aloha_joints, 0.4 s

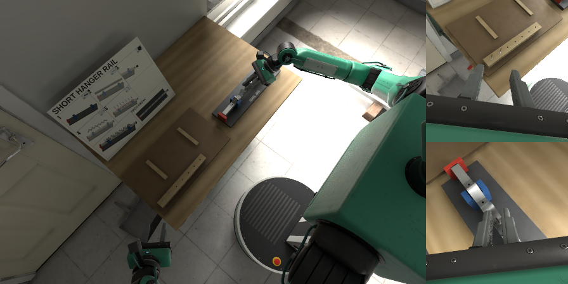R joints 13 44 -22 107 -108 61 -37, 563 -237 81, 35 62 -70, 87 -50 -1, 14. L joints -21 46 32 122 -93 77 -41, 439 424 199, 49 -54 -68, -74 -67 0, 40. Torso joints 723. Base. Camera 297 324 1006, 22 -27 -94, -77 -63 0
[-0.367, 0.810, 0.565, 2.132, -1.623, 1.342, -0.709, 0.36, 0.231, 0.770, -0.385, 1.859, -1.877, 1.065, -0.648, 0.12, 0.723, 0.000, 0.000, 0.000]

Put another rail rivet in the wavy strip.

[-0.368, 0.809, 0.565, 2.132, -1.623, 1.342, -0.709, 0.36, 0.243, 0.780, -0.380, 1.880, -1.872, 1.081, -0.625, 0.13, 0.723, 0.000, 0.000, 0.000]
